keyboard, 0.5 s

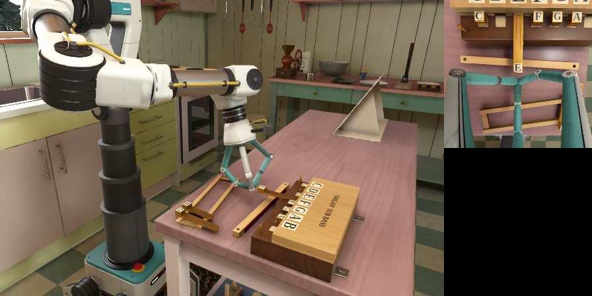R 87 409 742, 25 96 -15, -85 14 -51, 0, tips 0 -7 168, 5 3 169, -5 2 169. Base. Camera 438, 0 35 94, 100 -1 0

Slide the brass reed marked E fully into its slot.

> d39 r1 s23 thumb 0 0 -1 index -2 -1 -2 middle 3 -2 -2
